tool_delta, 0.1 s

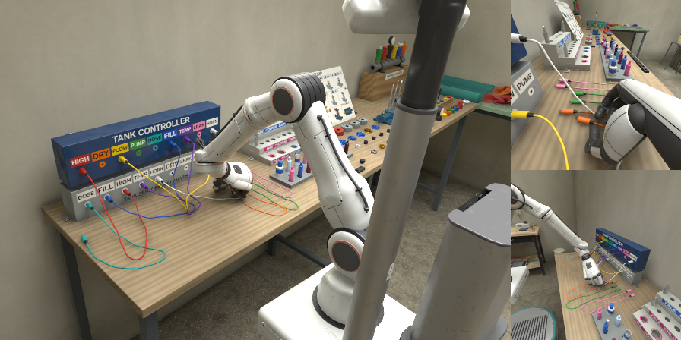R -60 744 1262, -24 86 45, 88 0 47, 6, tips 24 47 155, 25 87 157, 9 61 105, -14 57 94, -30 55 84. Base. Camera 746, 3 46 89, 100 -6 0

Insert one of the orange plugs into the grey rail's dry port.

R505502506t500500501i500500500m500500500r500500500l500500500 B500500500
